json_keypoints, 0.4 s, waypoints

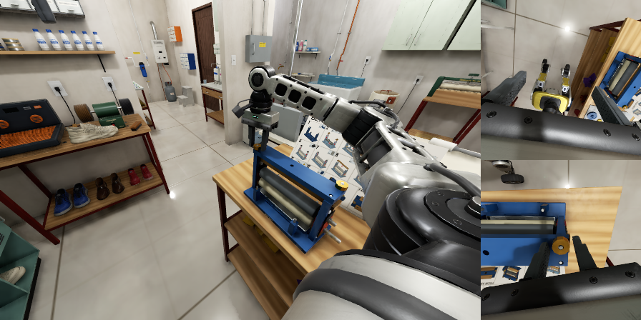R 443 -416 224, 0 1 -100, 99 17 0, 39. L 403 15 531, 0 0 -100, 0 -100 0, 110. Base. Head -40 34. Camera 108 -57 495, 63 -53 -56, -64 -77 0
{"right": {"points": [443.9, -417.4, 344.1, 414.2, -421.4, 224.2, 472.7, -411.5, 224.0]}, "left": {"points": [403.2, 15.5, 651.2, 403.4, -49.6, 531.2, 403.3, 80.4, 531.1]}, "base": [0.0, 0.0, 0.000], "head": [-0.698, 0.600]}

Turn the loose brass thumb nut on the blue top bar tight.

{"right": {"points": [444.0, -417.6, 344.3, 429.4, -442.4, 224.1, 457.6, -390.3, 224.5]}, "left": {"points": [403.2, 15.7, 651.3, 403.5, -49.5, 531.4, 403.3, 80.5, 531.2]}, "base": [-0.2, 0.0, 0.000]}
